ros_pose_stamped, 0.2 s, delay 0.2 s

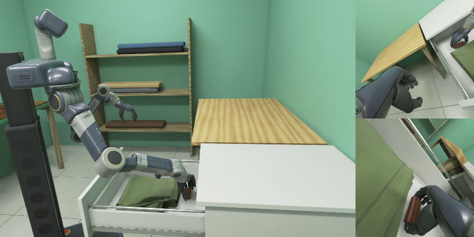R 557 -256 17, 17 -9 -98, 55 84 1, 70, tips 15 7 124, 21 91 126, 4 92 126, -12 86 122, -27 88 109. L 382 174 302, 5 -1 -100, -97 25 -5, 31, tips 15 -24 124, 21 -70 125, 4 -70 125, -13 -71 122, -28 -73 109. Base. Camera 132 -1206 747, 37 88 -30, 92 -39 -4
right_pose: {position: {x: 0.5567, y: -0.2556, z: 0.0174}, orientation: {x: 0.285, y: 0.954, z: -0.021, w: 0.094}}
right_gripper: {position: 0.0700}
right_thumb: {thumb_x: 0.0148, thumb_y: 0.0065, thumb_z: 0.1244}
right_index: {index_x: 0.0210, index_y: 0.0906, index_z: 0.1255}
right_middle: {middle_x: 0.0038, middle_y: 0.0923, middle_z: 0.1255}
right_ring: {ring_x: -0.0124, ring_y: 0.0855, ring_z: 0.1220}
right_little: {little_x: -0.0273, little_y: 0.0882, little_z: 0.1091}
left_pose: {position: {x: 0.3820, y: 0.1742, z: 0.3025}, orientation: {x: -0.611, y: 0.791, z: -0.021, w: 0.017}}
left_gripper: {position: 0.0311}
left_thumb: {thumb_x: 0.0151, thumb_y: -0.0237, thumb_z: 0.1243}
left_index: {index_x: 0.0209, index_y: -0.0698, index_z: 0.1254}
left_middle: {middle_x: 0.0036, middle_y: -0.0699, middle_z: 0.1251}
left_ring: {ring_x: -0.0126, ring_y: -0.0707, ring_z: 0.1216}
left_little: {little_x: -0.0277, little_y: -0.0726, little_z: 0.1091}
base: {forward: 0.0000, left: 0.0000, turn_left: 0.000}

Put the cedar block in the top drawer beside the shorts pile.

right_pose: {position: {x: 0.5566, y: -0.2550, z: 0.0142}, orientation: {x: 0.285, y: 0.954, z: -0.021, w: 0.094}}
right_gripper: {position: 0.0548}
right_thumb: {thumb_x: 0.0164, thumb_y: 0.0304, thumb_z: 0.1224}
right_index: {index_x: 0.0207, index_y: 0.0759, index_z: 0.1256}
right_middle: {middle_x: 0.0038, middle_y: 0.0847, middle_z: 0.1253}
right_ring: {ring_x: -0.0124, ring_y: 0.0861, ring_z: 0.1220}
left_pose: {position: {x: 0.3820, y: 0.1744, z: 0.3025}, orientation: {x: -0.611, y: 0.791, z: -0.021, w: 0.017}}
left_thumb: {thumb_x: 0.0150, thumb_y: -0.0236, thumb_z: 0.1243}
left_middle: {middle_x: 0.0044, middle_y: -0.0706, middle_z: 0.1254}
left_ring: {ring_x: -0.0126, ring_y: -0.0711, ring_z: 0.1216}
left_little: {little_x: -0.0274, little_y: -0.0729, little_z: 0.1091}
base: {forward: -0.0001, left: 0.0000, turn_left: 0.000}
